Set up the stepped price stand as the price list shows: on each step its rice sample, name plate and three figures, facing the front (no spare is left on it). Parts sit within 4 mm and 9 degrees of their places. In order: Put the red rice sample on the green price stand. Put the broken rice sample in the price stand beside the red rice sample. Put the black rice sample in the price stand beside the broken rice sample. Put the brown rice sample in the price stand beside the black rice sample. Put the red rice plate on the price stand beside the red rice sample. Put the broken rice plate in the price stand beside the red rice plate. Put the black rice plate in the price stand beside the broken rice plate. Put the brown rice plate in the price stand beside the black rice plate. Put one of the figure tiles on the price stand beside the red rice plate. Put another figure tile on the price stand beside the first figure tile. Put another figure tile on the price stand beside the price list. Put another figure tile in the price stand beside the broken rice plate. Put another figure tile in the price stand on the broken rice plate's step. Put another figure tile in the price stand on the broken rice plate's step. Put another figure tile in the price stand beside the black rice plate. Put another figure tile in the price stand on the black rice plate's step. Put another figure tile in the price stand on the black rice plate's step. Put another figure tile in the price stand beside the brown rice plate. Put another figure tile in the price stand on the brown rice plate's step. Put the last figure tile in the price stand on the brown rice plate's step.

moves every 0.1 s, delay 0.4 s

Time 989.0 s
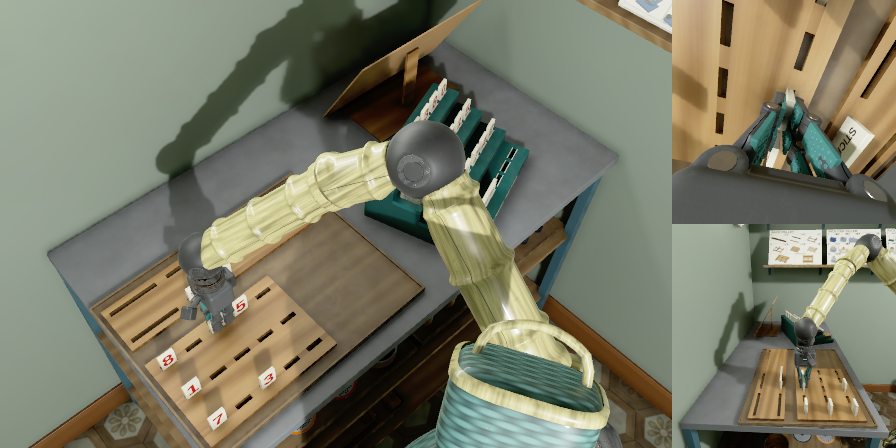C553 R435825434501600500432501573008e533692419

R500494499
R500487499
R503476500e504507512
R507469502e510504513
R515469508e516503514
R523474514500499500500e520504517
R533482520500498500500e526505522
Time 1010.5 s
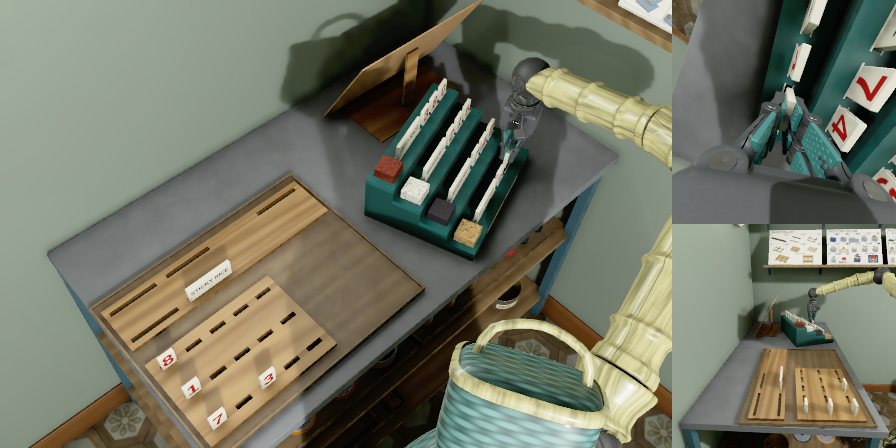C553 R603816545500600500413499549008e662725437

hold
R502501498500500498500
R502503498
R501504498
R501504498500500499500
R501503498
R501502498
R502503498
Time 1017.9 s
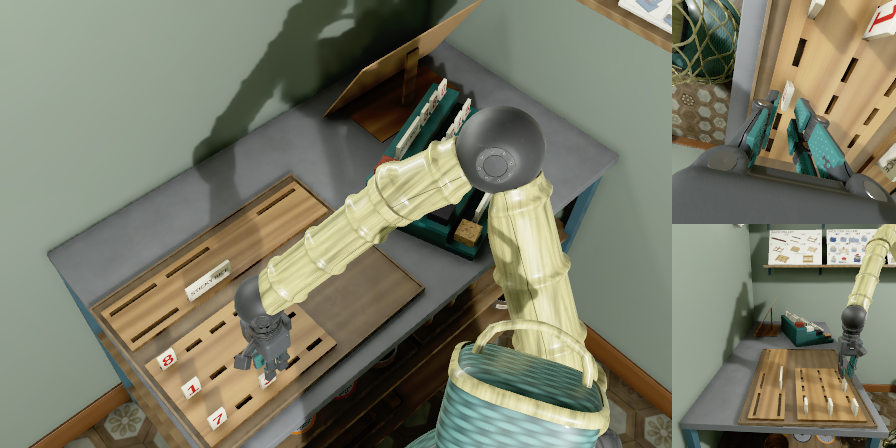C553 R464814403500600501433500574022e554671403

hold
hold
hold
R500501499
hold
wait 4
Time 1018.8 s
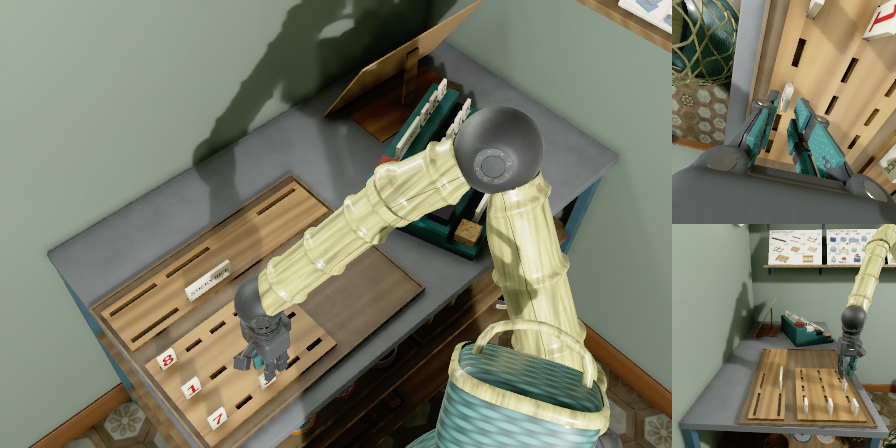C553 R464814403500600501433500574022e554671403

hold
R500506499e490517523
R499512499e486519524
R499520499499500500503e480520521
R500523498e478520519
R500520498
R501515499
R501508499
hold
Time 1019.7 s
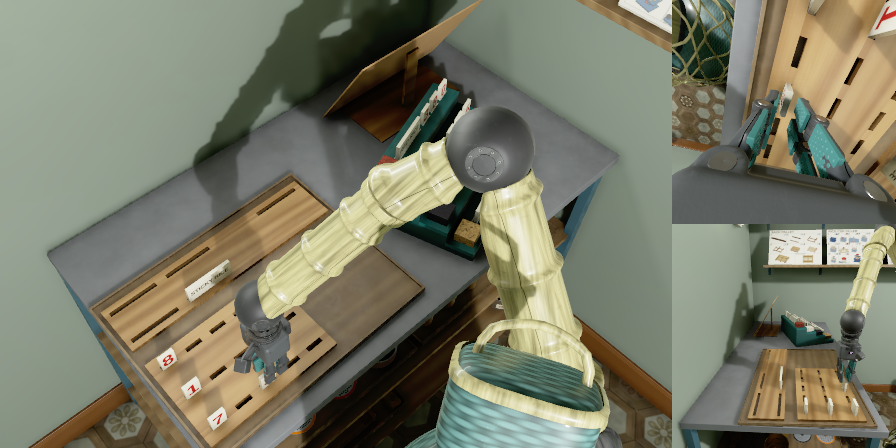C553 R464820403500600500433501574025e549674405

hold
R500500498500499500475
hold
hold
hold
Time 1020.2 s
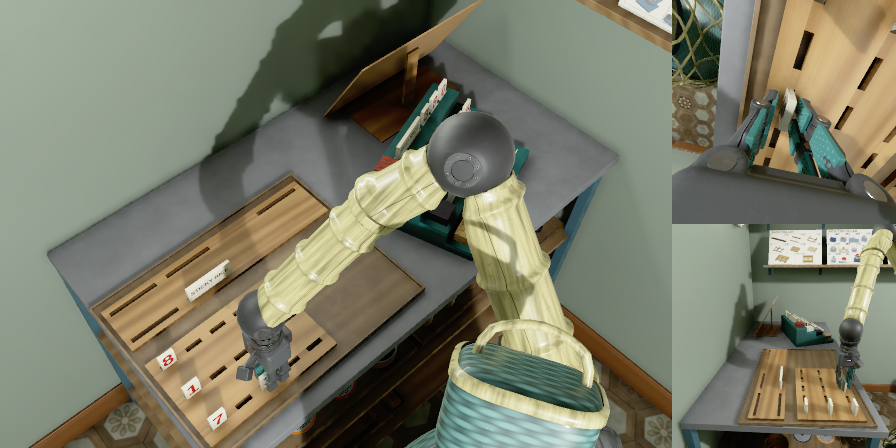C553 R464826403500600500433501574025e546675405

hold
R500500499
hold
hold
R500493499
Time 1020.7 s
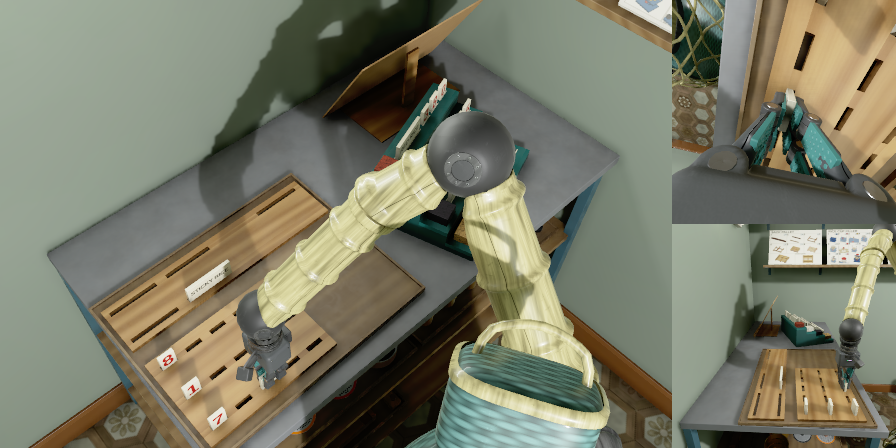C553 R464825403500600500432501573008e546675405

R501487499
R504482502e510507518
R507482506e514507521
R515486515e519509526
R523491523500499500500e523510529
R531492531500498500500e530512532
R535492535501498500500e535513533
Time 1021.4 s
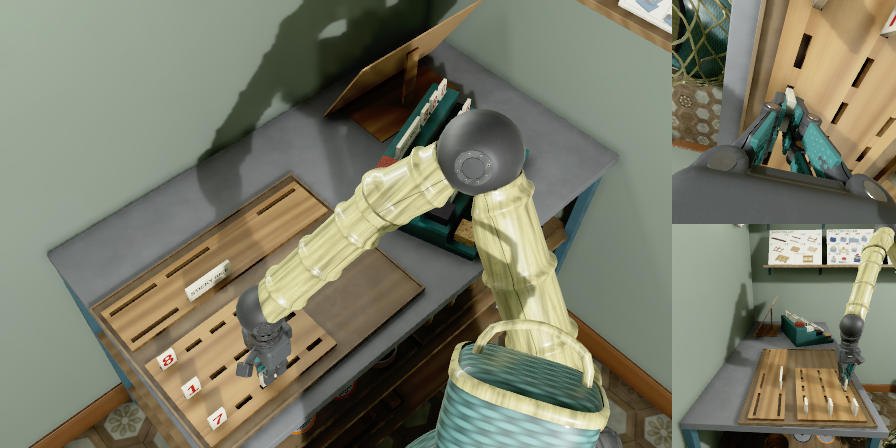C553 R465819404500600500432500573008e553673406

R537492538501498500500e537514533
R537492538500498499500e536515531
R537491538500498499500e536516529
R537491538501497500500e535516526
R538491538501497500500e535517525
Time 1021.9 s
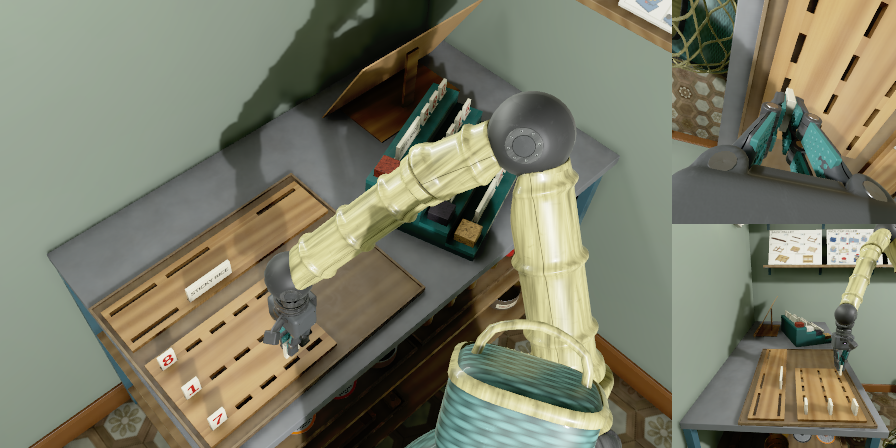C553 R480814420499600500430500571008e575673415

R538491538501498499500e533519524
R537491539501498499500e531520522
R537491539501498499500e529520520
R537491539501498499500e527521519
R537491539501498499500e525521518
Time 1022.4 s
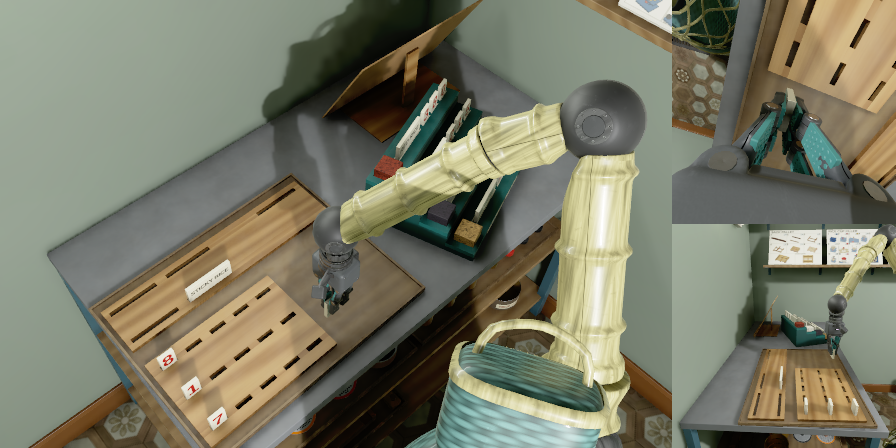C553 R500809441499600499427500568008e601677422

R537491539501498499500e523521517
R537491538501497500500e520521516
R537491539501497500500e518520515
R538490539501498499500e515520515
R538491539501498499500e511520516
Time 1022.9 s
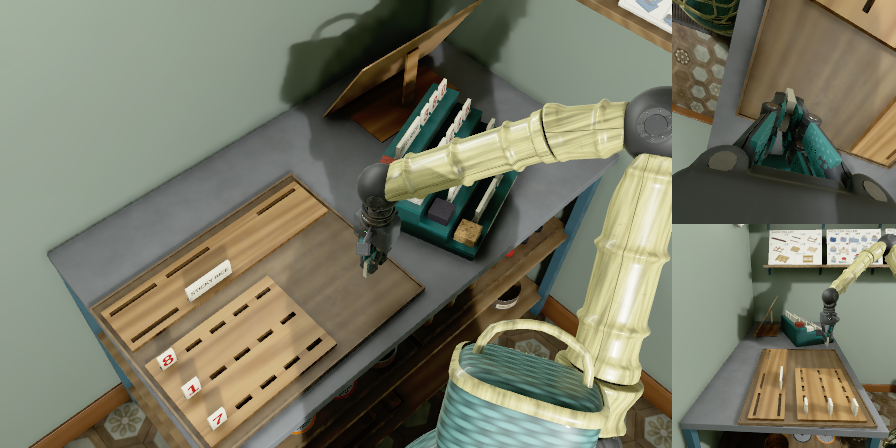C553 R520804462499600499424500565008e625685425

R537492539501498499500e508520516
R538494540501498499500e506520517
R538495540501498499500e503520518
R538497539501498499500e500519518
R538498539501498499500e498519519
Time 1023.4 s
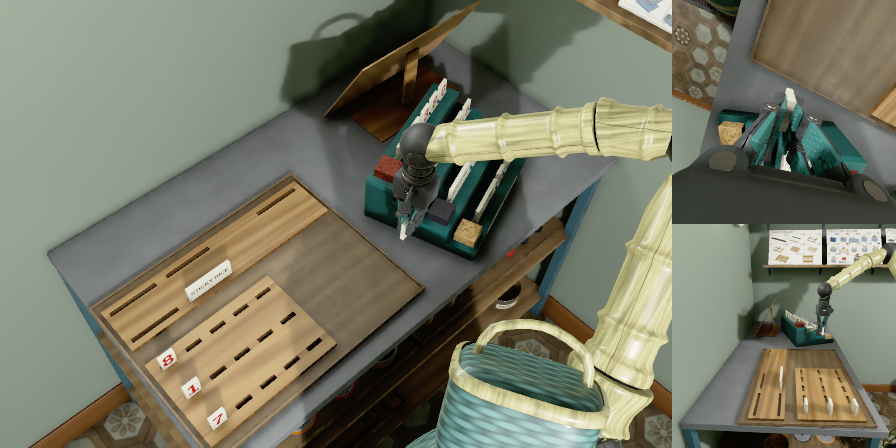C553 R540800483499600499421500561008e643694425

R539498540501497499500e496518519
R539498540e493517520
R539499540501498499500e491517521
R538499540501498500500e488516522
R539501539501498500500e486516523
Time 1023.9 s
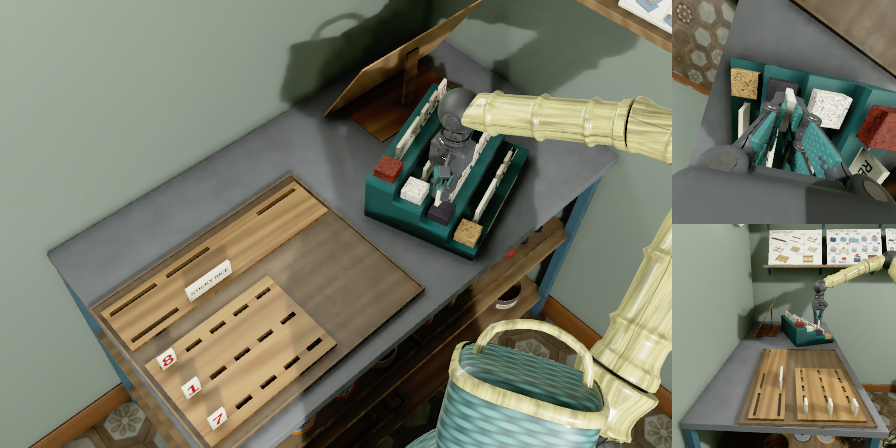C553 R561798505499600499418500558008e655704427

R539503539501498499500e483517525
R538506539501498499500e481518527
R537508539502497499500e479518527
R537509537e477517528
R536509535501498499500e474517529
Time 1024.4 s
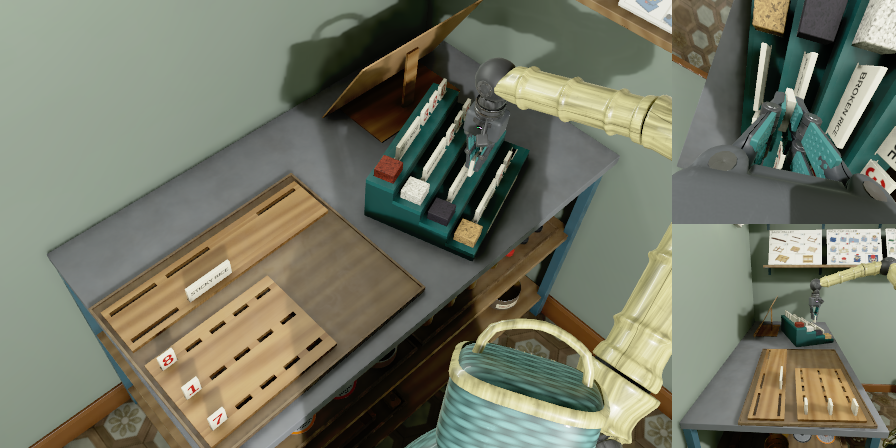C553 R581798527499600499416500554008e660713431

R532508532501498499500e473517529
R527509528
R522513521502499500500
R515517515
R509518508
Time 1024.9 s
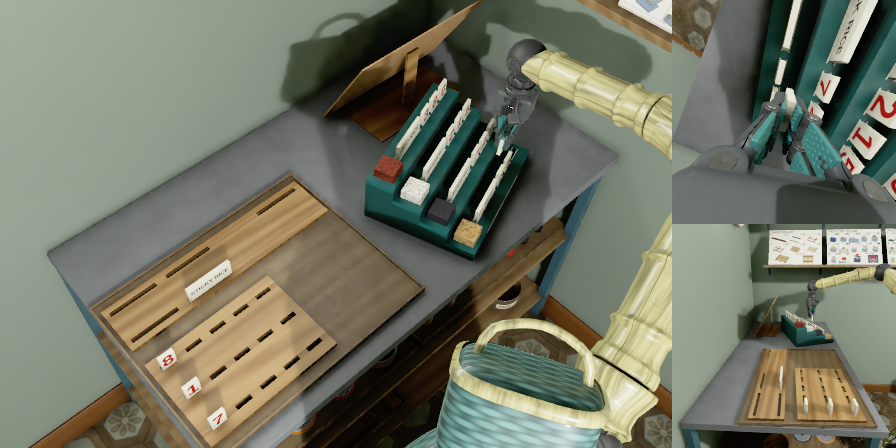C553 R601804547499600499414500550008e659722438

R504516503
R502512499
R501507498
hold
hold
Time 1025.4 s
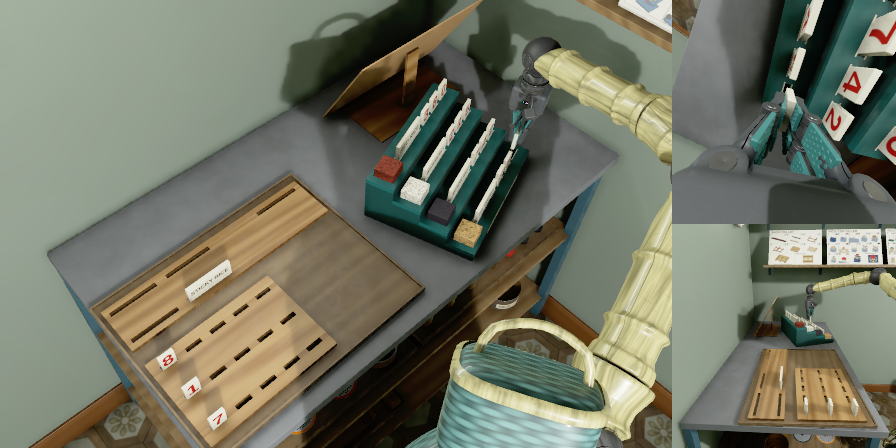C553 R609813556499600500413499549008e657727442

hold
hold
hold
hold
R502498497
hold
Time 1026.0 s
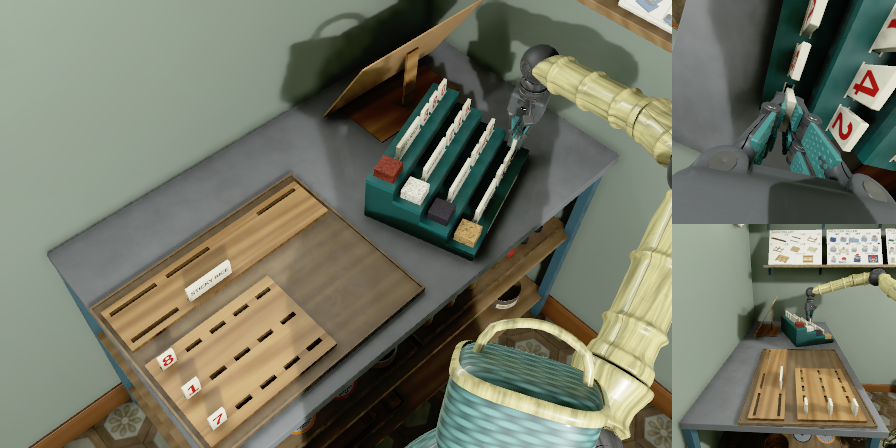C553 R609816557499600500413499549008e657728442

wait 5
R500501498500500499500
R500503498499500498500
R500505498
R501504498500500499500e478510517
R502503498
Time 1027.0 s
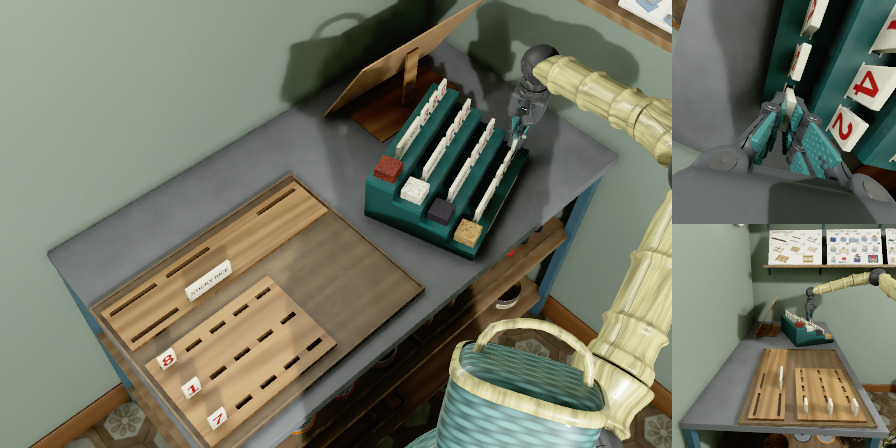C553 R610816556499600500413499549008e657727442

R502502498
R501503498
R501504497
R501504497
R502504498
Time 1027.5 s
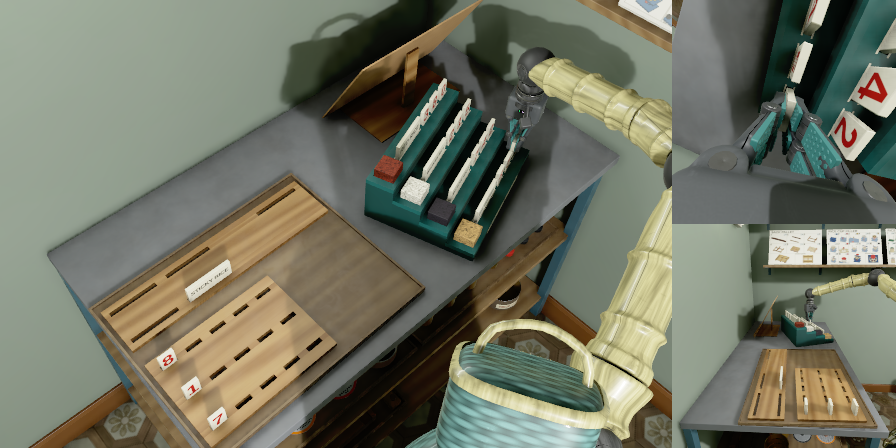C553 R609819556501600499413501549008e656729443

R502504498
R501503498
R501501498
hold
hold
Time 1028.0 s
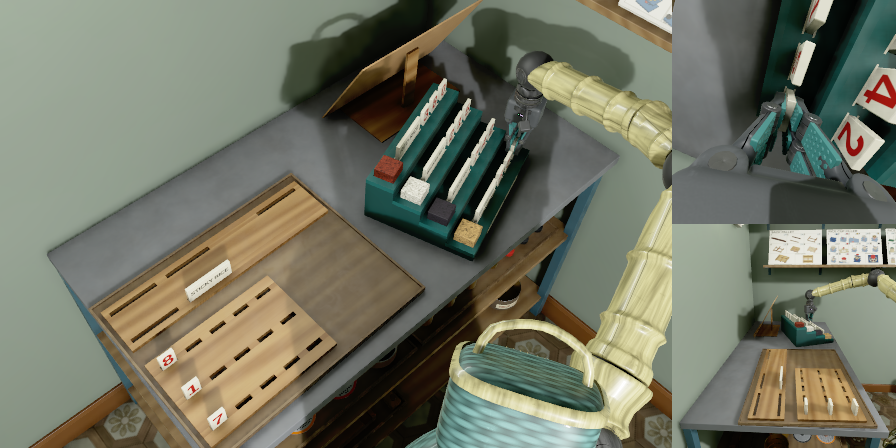C553 R609822556501600499413501549008e656729444

R501499498500500500514
hold
hold
hold
hold
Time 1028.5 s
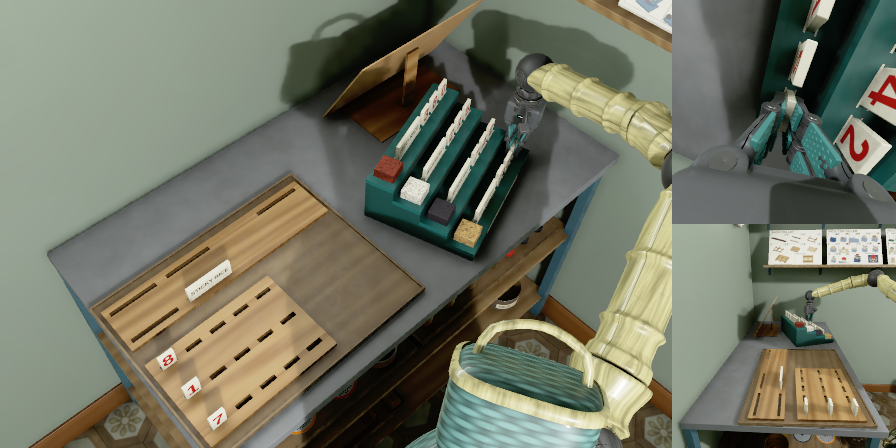C553 R609822556501600499413501549013e656730444

hold
R502493498
R502486498
R502477497
R503471496501500500540e483497509
R509471492501500500540e489497506
R517476486500500499540e495498503
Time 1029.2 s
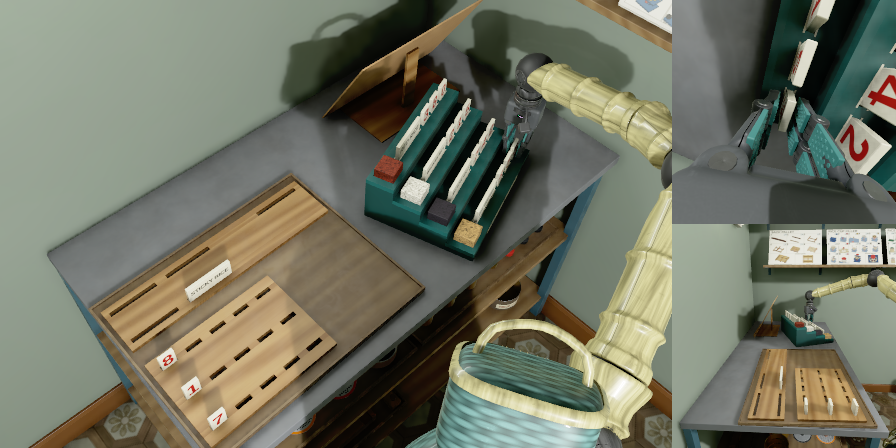C553 R609821556501600499413501549022e656729444

R523480483500500499540
R525483481499500500540
R522486482499500500531
R520488484
R518490486e495502505
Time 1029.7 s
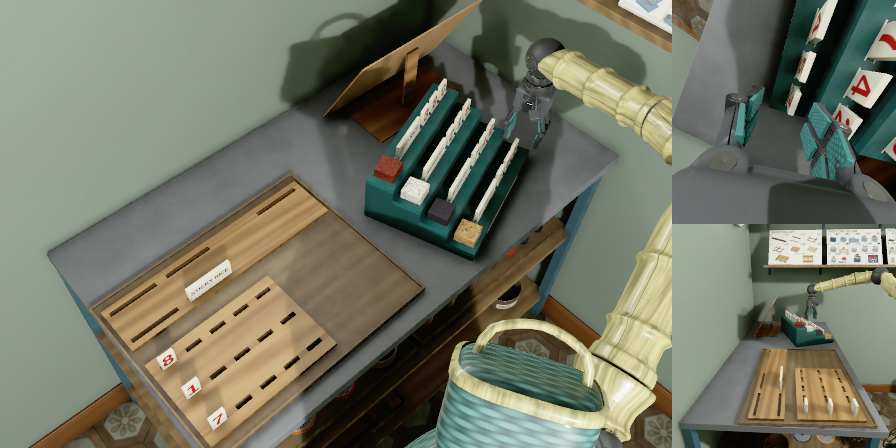C553 R614808553501600500413501548071e663725437

R516491488
R512493491
R508495493
hold
hold
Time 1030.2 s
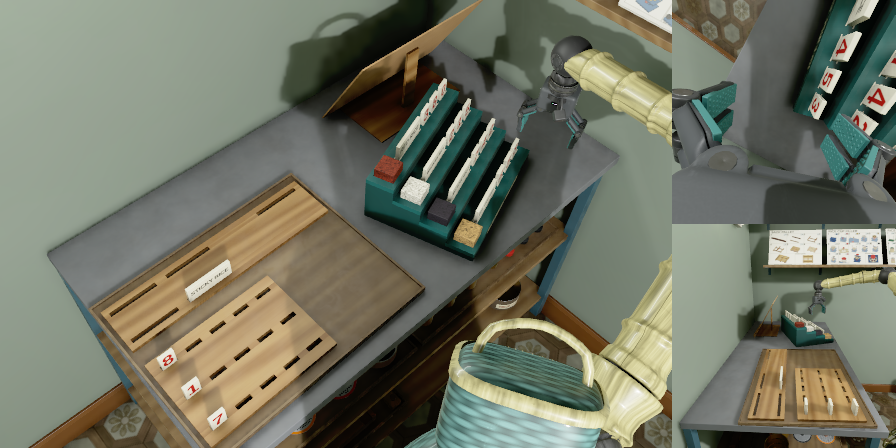C553 R624802545501600500412501548112e673726429

hold
hold
hold
hold
hold
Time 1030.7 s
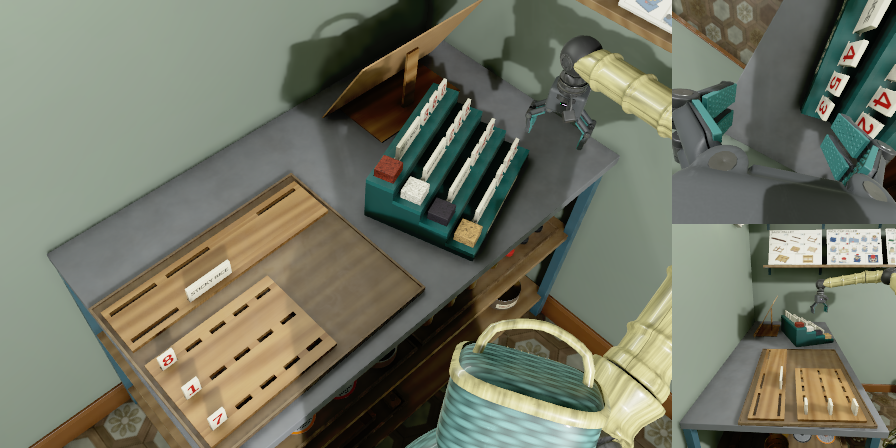C553 R627801543501600499412501548112e675726428

hold
hold
hold
hold
hold
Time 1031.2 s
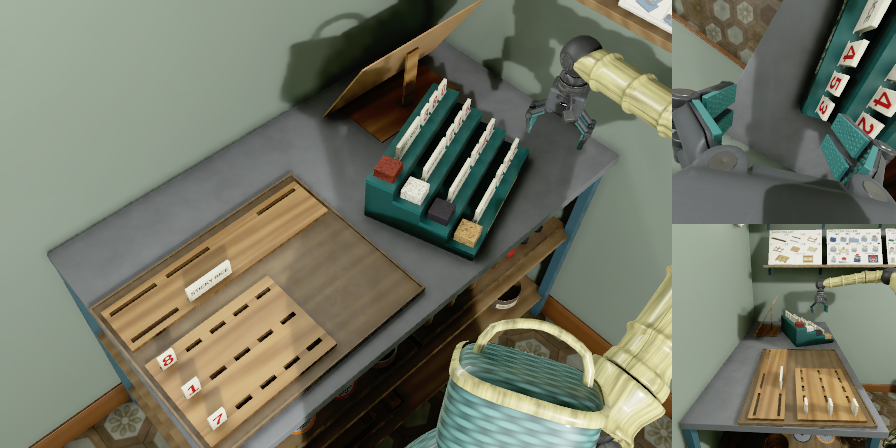C553 R627801544501600499412501548112e675726428

hold
hold
hold
hold
hold
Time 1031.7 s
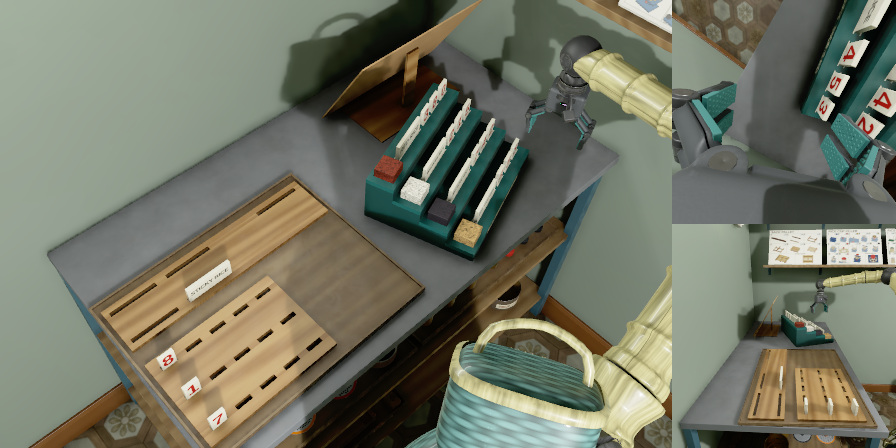C553 R627800544501600499412501548112e675726428

done
